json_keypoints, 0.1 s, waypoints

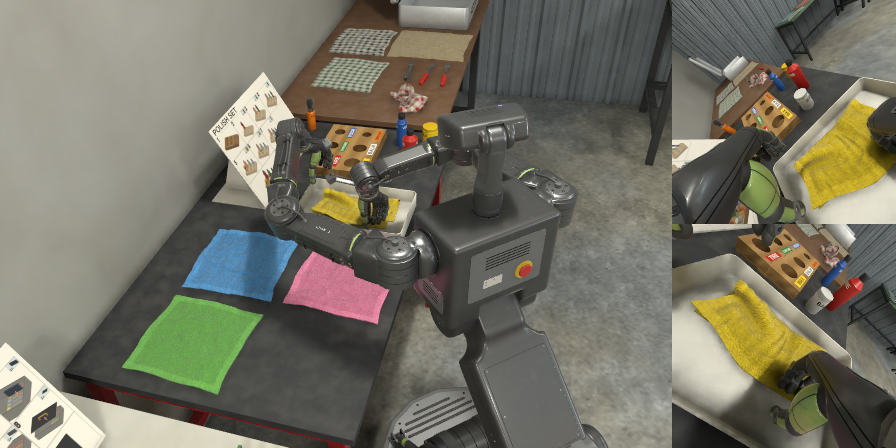R 465 78 24, -15 13 -98, 72 -67 -20, 25, tips 15 27 125, 21 66 125, 4 67 125, -13 67 121, -28 70 109. L 624 150 139, 0 0 -100, -57 82 0, 72, tips 15 -3 124, 21 -90 126, 4 -90 125, -13 -90 122, -28 -91 109. Base. Camera -893 747 1206, 73 -30 -61, -43 -90 -6
{"right": {"points": [482.4, 61.9, 141.5, 449.0, 92.6, 28.2, 480.9, 62.8, 19.5], "thumb": [15.1, 26.7, 124.6], "index": [20.6, 66.0, 125.4], "middle": [4.0, 66.5, 125.2], "ring": [-12.8, 67.4, 121.5], "little": [-27.8, 69.6, 109.5]}, "left": {"points": [623.5, 150.4, 259.2, 597.4, 187.6, 139.0, 650.1, 112.4, 139.4], "thumb": [14.7, -3.4, 124.5], "index": [20.9, -90.0, 125.5], "middle": [4.0, -90.5, 125.1], "ring": [-12.7, -90.5, 121.7], "little": [-27.6, -90.9, 108.6]}, "base": [0.0, 0.0, 0.000]}

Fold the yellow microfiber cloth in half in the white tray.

{"right": {"points": [487.0, 57.5, 140.5, 453.4, 88.3, 27.3, 485.5, 58.5, 18.5], "thumb": [15.2, 27.4, 124.4], "index": [20.7, 66.3, 125.5], "middle": [4.0, 66.6, 125.3], "ring": [-12.9, 67.4, 121.5], "little": [-27.7, 68.8, 109.4]}, "left": {"points": [623.6, 150.8, 258.6, 597.8, 187.9, 138.3, 650.7, 113.1, 138.8], "thumb": [14.8, -3.7, 124.4], "index": [20.9, -90.2, 125.5], "middle": [4.4, -90.7, 125.7], "ring": [-12.7, -90.7, 121.7], "little": [-27.6, -91.8, 108.5]}, "base": [-0.1, 0.0, 0.000]}
